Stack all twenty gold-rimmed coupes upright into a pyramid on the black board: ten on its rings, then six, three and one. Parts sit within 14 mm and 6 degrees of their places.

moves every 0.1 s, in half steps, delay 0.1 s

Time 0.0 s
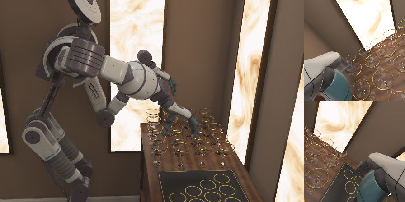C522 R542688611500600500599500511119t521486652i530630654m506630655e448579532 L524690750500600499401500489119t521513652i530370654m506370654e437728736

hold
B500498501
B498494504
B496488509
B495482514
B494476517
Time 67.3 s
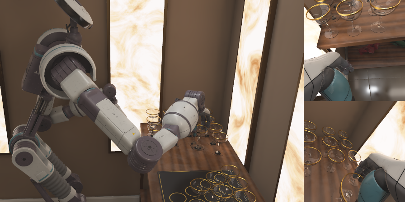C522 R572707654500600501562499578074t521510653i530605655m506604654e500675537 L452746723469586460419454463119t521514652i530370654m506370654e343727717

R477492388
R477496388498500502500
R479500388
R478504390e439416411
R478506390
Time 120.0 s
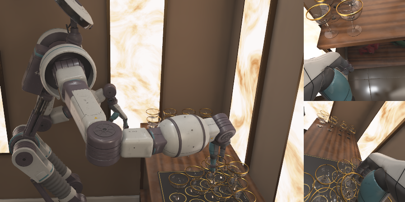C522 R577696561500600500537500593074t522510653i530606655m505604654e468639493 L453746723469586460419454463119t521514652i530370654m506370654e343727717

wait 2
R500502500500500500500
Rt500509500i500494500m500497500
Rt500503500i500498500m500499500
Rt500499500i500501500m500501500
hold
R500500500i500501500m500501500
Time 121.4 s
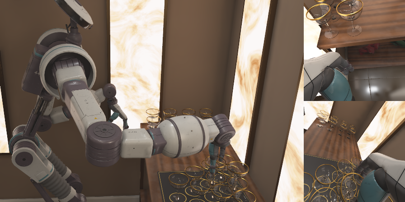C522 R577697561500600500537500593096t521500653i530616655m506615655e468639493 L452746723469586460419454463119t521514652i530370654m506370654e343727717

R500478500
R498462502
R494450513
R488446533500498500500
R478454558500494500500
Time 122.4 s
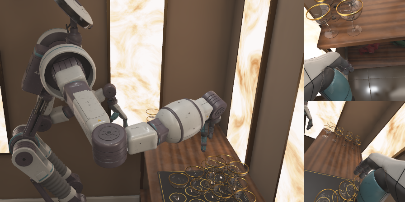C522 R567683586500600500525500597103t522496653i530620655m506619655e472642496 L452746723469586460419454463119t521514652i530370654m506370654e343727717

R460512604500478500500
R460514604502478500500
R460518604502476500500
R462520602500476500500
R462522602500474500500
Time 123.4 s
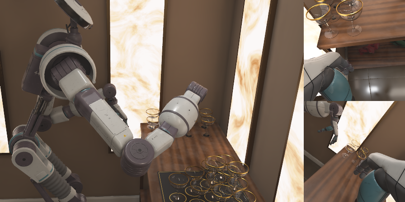C522 R546693641501600500481500598103t522496653i530620655m506619655e494672527 L452746723469586460419454463119t521514652i530370654m506370654e343727717

R462524604502474500500
R460524602500474500500
R460524602500474500500
R460522602500476500500
R462524602502476500500
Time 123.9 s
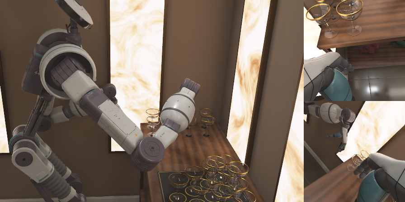C522 R536699669500600500457500590103t522496653i530620655m506619655e504682550 L452746723469586460419454463119t521514652i530370654m506370654e343727717

R462524602502476500500
R460526602500478500500
R460526604500478500500
R462526604502480500500
R460528602502482500500
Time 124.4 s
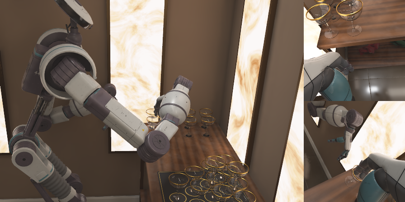C522 R525706696500600500439500579103t522496653i530620655m506619655e510687576 L452746723469586460419454463119t521514652i530370654m506370654e343727717

R460528600500484500500
R463530596500484498500
R466530584502488498500
R472528571502492500500
R481522548
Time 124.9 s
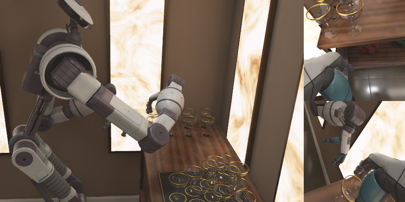C522 R516714721500600500429500570103t522496653i530620655m506619655e510690601 L452746723469586460419454463119t521514652i530370654m506370654e343727717

R490518529
R496512512
hold
hold
hold
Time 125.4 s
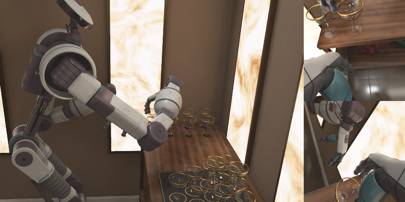C522 R514718726500600500428500570103t522496653i530620655m506619655e509692608 L453746723469586460419454463119t521514652i530370654m506370654e343727717

R498512502
R497526504
R497536504
R500538502
R500534500
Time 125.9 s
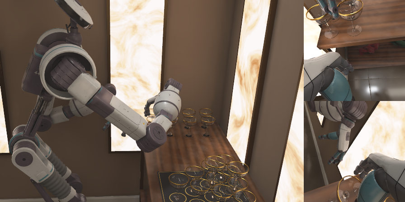C522 R514723727500600500428500570103t522496653i530620655m506619655e508693608 L452746723469586460419454463119t521514652i530370654m506370654e343727717

R500524500
R500510500
hold
R500500500
hold
Rt500501500m500499500
Rt500505500i500496500m500495500
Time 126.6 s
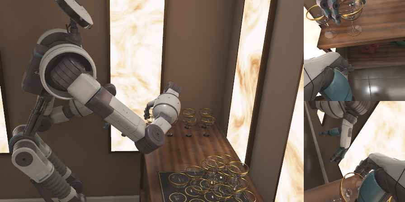C522 R513728727500600500428500570103t522496653i530620655m506619655e506695607 L452746723469586460419454463119t521514652i530370654m506370654e343727717

Rt500508500i500492500m500492500
Rt500510500i500490500m500490500
Rt500510500i500490500m500490500
Rt500510500i500490500m500495500
Rt499503500i500496500m500495500
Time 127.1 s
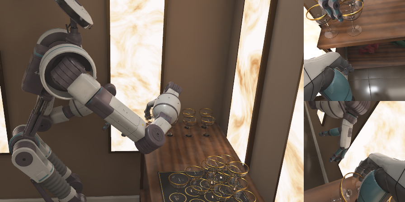C522 R514728727500600500428500570077t522509654i530607655m506606655e506695607 L452746723469586460419454463119t521514652i530370654m506370654e343727717

Rt500499500i499500500m500499500
Rt500504500i499498500m500498499
Rt501510500i500495500m500498499
Rt501511500i500493500
Rt500512500i500492500m500495500
Ri500491500
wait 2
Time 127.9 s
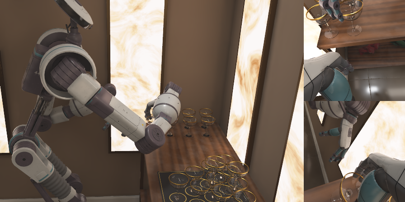C522 R514728727500600500428500570073t521511654i530606655m506604655e506695607 L452746723469586460419454463119t521514652i530370654m506370654e343727717

R500482500
R500462500
R500434500500504500500
R498414498500508500500e524470499
R500396498500516500500
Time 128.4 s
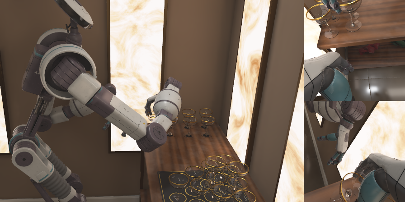C522 R514718727500600500430500571073t521511654i530606655m506604655e508693608 L453746723469586460419454463119t521514652i530370654m506370654e343727717

R503388496500524500500
R506392485500528500500
R514400472500530500500
R524422457500530502500
R534444444500530502500
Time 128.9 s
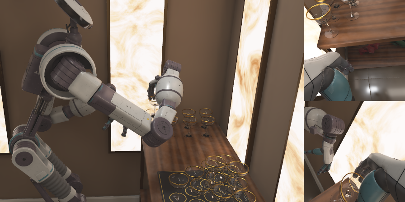C522 R515690723501600500448500585073t521511654i530606655m506604655e515684605 L452746723469586460419454463119t521514652i530370654m506370654e343727717

R542468427500534500500
R548484416500536500500
R548492412500538500500
R548496416500538500500
R545496419500538500500t502511499
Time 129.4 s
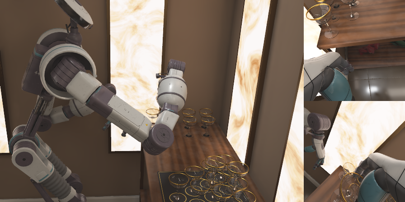C522 R527684703500600500478500598073t521511654i530606655m506604655e515683585 L453746723469586460419454463119t521514652i530370654m506370654e343727717

R545496421500538500500
R545494423500538500500
R543496423498538500500
R542496425498538500500
R542496425500538500500
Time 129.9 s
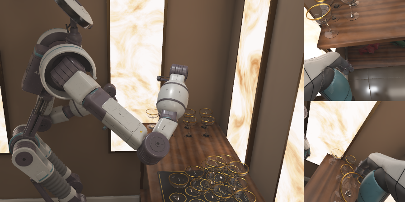C522 R539683682500600500513500599073t523511653i530606655m506604655e509682563 L453746723469586460419454463119t521514652i530370654m506370654e343727717

R542496427500538500500
R542496427500538500500
R542496427500538500500t499511500
R540496427498538500500
R540494427498540500500
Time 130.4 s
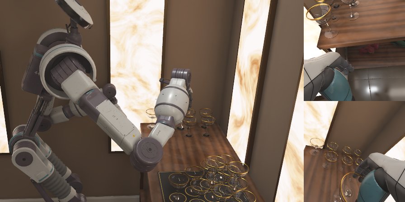C522 R550682662500600501547499588073t522511653i530606655m506604655e503680546 L452746723469586460419454463119t521514652i530370654m506370654e343727717

R542494427500540500500
R542496427500538500500
R542496425498538500500
R543496423498538500500
R543496423500538500500
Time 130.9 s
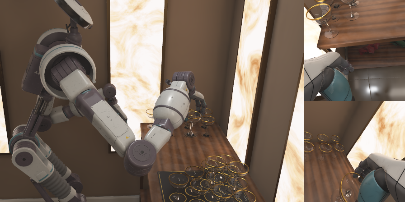C522 R561680642500600500575500566073t521511653i530605655m506604655e497676534 L452746723469586460419454463119t521514652i530370654m506370654e343727717

R545496423500538498500
R545496419498538498500
R547496418498538500500
R548498414498538500500
R550500412498538500500
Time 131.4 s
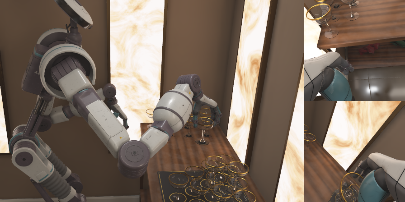C522 R573679621500600501593500536073t521511653i530605655m506604655e491672524 L452746723469586460419454463119t521514652i530370654m506370654e343727717

R553500406500538500500
R555504404500536500500
R555508403498536500500e485480474
R555512404498532500500t502511500
R555516406498528498500
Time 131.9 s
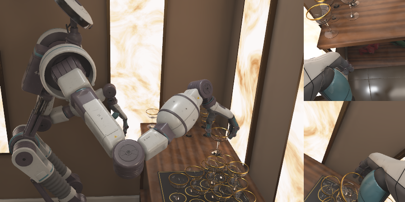C522 R588681595499600501600501503073t521511653i530605655m506604655e487668517 L452746723469586460419454463119t521514652i530370654m506370654e343727717

R547526420498522498500
R537530436498516500500
R521530461
R511528479
R505516495
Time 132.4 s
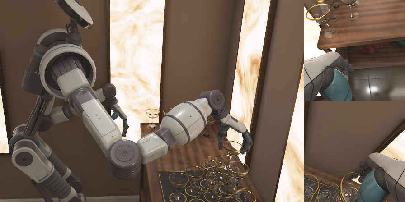C522 R597688578499600500599501488073t522511653i530605655m506604655e484666514 L453746723469586460419454463119t521514652i530370654m506370654e343727717

hold
R500500502
hold
Rt499511499
hold
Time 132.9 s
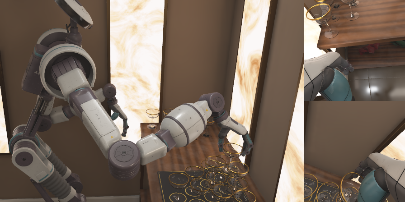C522 R598689578500600500599500489073t522511653i530605655m506604655e483667514 L453746723469586460419454463119t521514652i530370654m506370654e343727717

R496506497
R491520491
R487530488
R489532490
R493526495
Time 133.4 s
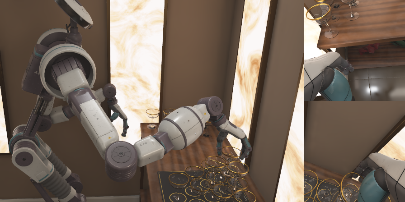C522 R596694576500600500599500489073t521511653i530605655m506604655e480667512 L452746723469586460419454463119t521514652i530370654m506370654e343727717

R496518497
R500508500t501511500
R500502500
hold
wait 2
Rt501506500i500496500m500498500
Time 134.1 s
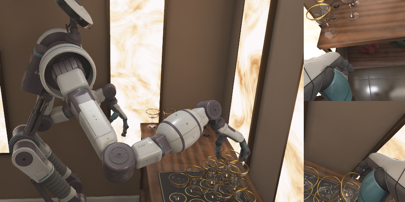C522 R595697576500600500599500489074t522510653i530605655m505604655e478668511 L452746723469586460419454463119t521514652i530370654m506370654e343727717

Rt499500500i500500501m500499500
Rt500499500i500501500m500501500
hold
Rt500499500i500501500m500502500
Ri500502500m500502500
R500498500t500495500i500505500m500505500
Rt500491500i500508500m500509500
Rt500490501i500511500m500511500
Rt500491500i500511499m500511499
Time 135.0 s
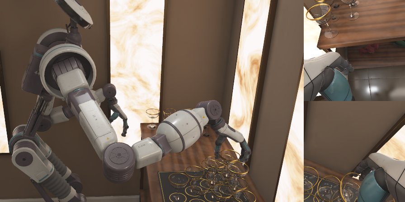C522 R595697576500600500599500489091t521502653i530614655m505612655e479668511 L452746723469586460419454463119t521514652i530370654m506370654e343727717

R500496500t500491500i499511499m500511500
R500492500t500491499i499506500m500511500
R500478500i500504500
R499462504i500502500
R494448515e516482500
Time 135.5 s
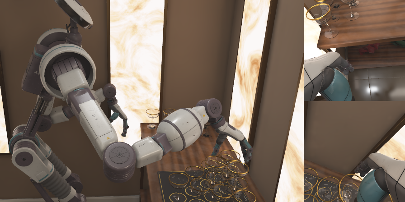C522 R595694576500600500599500489119t521488652i530627654m505628655e479667511 L452746723469586460419454463119t521514652i530370654m506370654e343727717

R488446531500498500500
R480456556500496500500
R471472581500492500500
R465488598500488500500
R464496604500486500500
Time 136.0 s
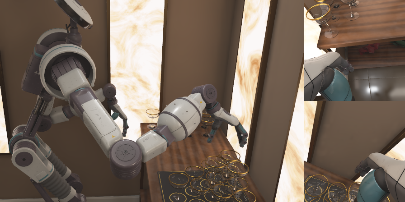C522 R590683590501600500600499493119t521488652i530628654m505628655e485666514 L452746723469586460419454463119t521514652i530370654m506370654e343727717

R464504606500484500500
R464510606500482500500
R464516604502482500500
R462518604502480502500
R462520604500480502500
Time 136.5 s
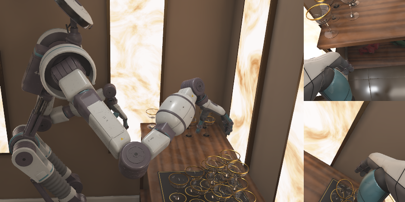C522 R580685618501600500600499508119t521488652i530628654m505628655e492675527 L452746723469586460419454463119t521514652i530370654m506370654e343727717

R462522604500480500500
R464524604502478500500e521526553
R464524604502478500500e521524555
R464524604500478500500
R462526604500478500500
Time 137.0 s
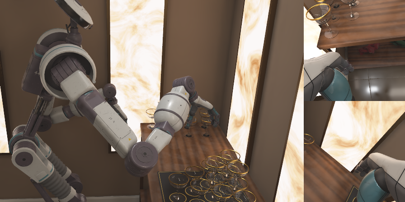C522 R571691645500600500596500527119t521488652i530628654m505628655e498683542 L452746723469586460419454463119t521514652i530370654m506370654e343727717

R464526602502478500500
R464524602502478500500
R464524602502478500500
R464528602500478500500
R464528602500478500500e511518566
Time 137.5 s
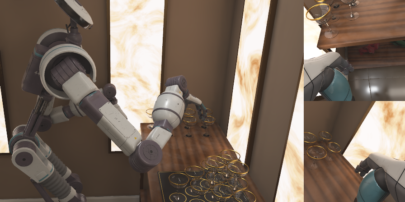C522 R561698673500600500589500546119t521488652i530628654m505628655e502690559 L452746723469586460419454463119t521514652i530370654m506370654e343727717

R462526604502480500500e511516568
R462526602502482500500e507516570
R462528602502482500500
R464528602502482500500
R464532602500484500500
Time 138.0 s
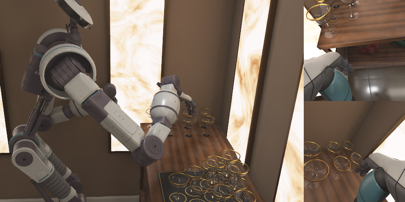C522 R551705700500600500579500561119t521488652i530628654m505628655e505694579 L452746723469586460419454463119t521514652i530370654m506370654e343727717

R464532602500486498500
R465532598502488498500
R468530585502490500500e496508562
R477528569502492500500
R483524548
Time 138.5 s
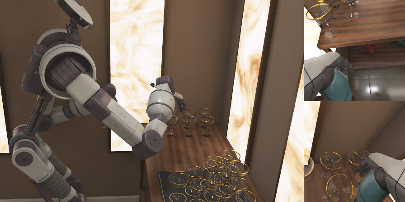C522 R542714725500600500571500570119t521488652i530628654m505628655e504698599 L452746723469586460419454463119t521514652i530370654m506370654e343727717

R488522529
R496512512
R500504502
hold
hold
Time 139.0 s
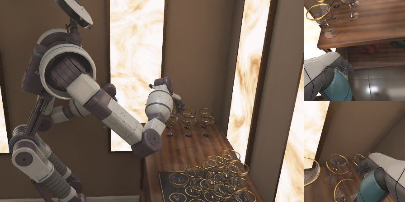C522 R540718731500600500570500571119t521488652i530628654m505628655e502699604 L452746723469586460419454463119t521514652i530370654m506370654e343727717

R498522500t500505501i500496501m501499500
R496544499t500508501i500492501m501495500
R496550497t500510501i500490501m500492500
R498538498t500510500i500490500m500490500
R500522500t500510500i500490500m500490500
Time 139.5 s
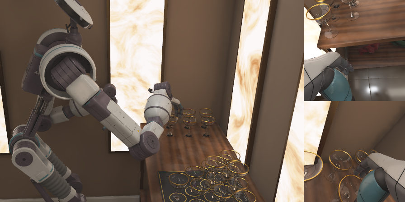C522 R540726730500600500571500571102t521498654i530618655m506622655e500702603 L452746723469586460419454463119t521514652i530370654m506370654e343727717

Rt500510500i500490500m500489500
R500502500t500510500i500490500m500489500
Rt500509500i500491500m500489500
Rt500496500i500502500m500495500
Rm500495500
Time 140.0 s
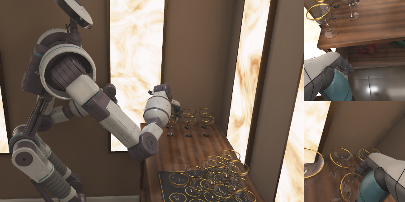C522 R540728730500600500570500571076t521509653i530606655m506605655e499703602 L452746723469586460419454463119t521514652i530370654m506370654e343727717

R500496500t500504500i500498500m500500499
R500484500t500510500i500494500m500499500
R500466498t500514500i500492500m500498500
R502446488t500511500i500492500m500496500e521480497
R506432473m500494499e526474485
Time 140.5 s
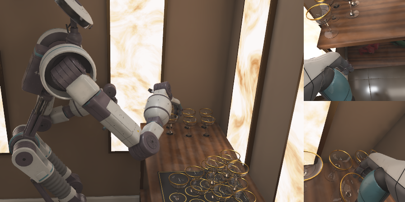C522 R540723730500600501570500571075t521510654i530606655m506605655e500702603 L453746723469586460419454463119t521514652i530370654m506370654e343727717

R513430447i500491499
R516436425m500495499
R520444410t501511500i500493500
R523450404
R523458400e511476415
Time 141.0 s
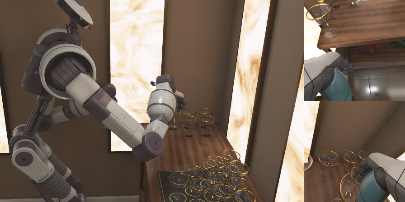C522 R543706713501600501571499571074t521510654i530605655m506603654e505697591 L452746723469586460419454463119t521514652i530370654m506370654e343727717

R524462396e508472410
R524466394498500500500
R526468395
R524474394
R524474394
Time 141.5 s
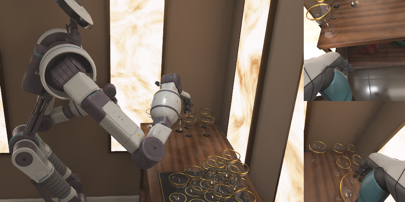C522 R550697686501600501571499571074t521510654i530605655m506603654e505690568 L452746723469586460419454463119t521514652i530370654m506370654e343727717

R524474396
R526476397
R524478394498498502500
R524480394e472452405
R524480394
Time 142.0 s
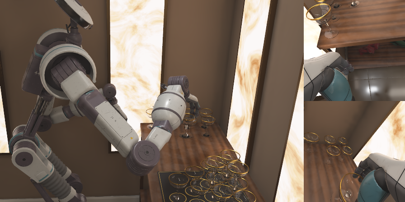C522 R556691658500600500570500572074t521510654i530605655m506603654e499682543 L453746723469586460419454463119t521514652i530370654m506370654e343727717

R524480394
R524484394
R524484394
R524484394
R524486394
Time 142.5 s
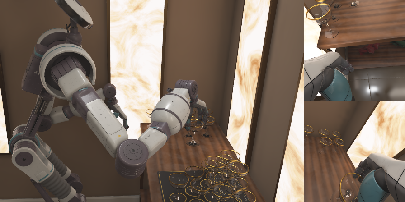C522 R563686629500600500570500571074t521510654i530605655m506603654e489669520 L453746723469586460419454463119t521514652i530370654m506370654e343727717

R525488392
R525492392
R524496394
R524502398
R520512412
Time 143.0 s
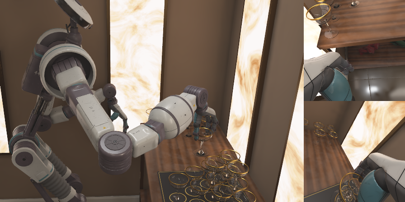C522 R569684601500600500570499571074t521510654i530605655m506603654e476652502 L452746723469586460419454463119t521514652i530370654m506370654e343727717

R517520432e470448468
R512526457
R505524478498498500500
R501516492
R500504498
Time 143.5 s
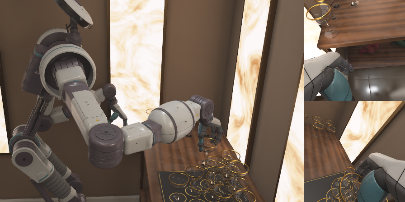C522 R572689588500600500570500572074t521510654i530605655m506603654e469641494 L452746723469586460419454463119t521514652i530370654m506370654e343727717

hold
hold
R505514495
R510528489
R510532487
R507526491
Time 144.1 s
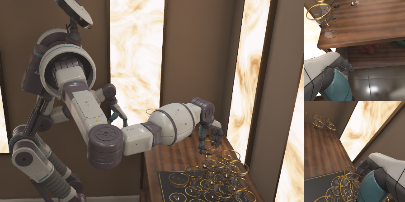C522 R573692586500600500570500572074t521510654i530605655m506603654e469643495 L452746723469586460419454463119t521514652i530370654m506370654e343727717

R503520496
R500512500
R500504500
R500504500
hold
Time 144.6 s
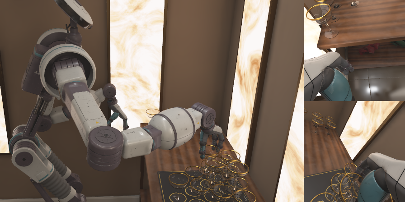C522 R574696585501600500570500572074t521510654i530605655m506603654e469644495 L452746723469586460419454463119t521514652i530370654m506370654e343727717

hold
Rt500505500i499496500m500498500
Rt500501500i500501500m500500501
R500502500t500499500m500501500
hold
Rt500499500i500501500m500501499
Rt500499500i500502500m500502500
R500498502t500495500i500505500m500505500
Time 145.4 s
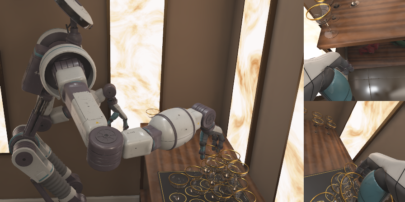C522 R574697585500600500570500572077t521508653i530607655m506605654e469644495 L452746723469586460419454463119t521514652i530370654m506370654e343727717

Rt500491500i500508500m500511500
R500496500t500489500i500510500m500513500
R500492500t500489500i500511500m500513500
R500478500t500490499i500509500m500511500
R500464502t500492498i500508499m500509500
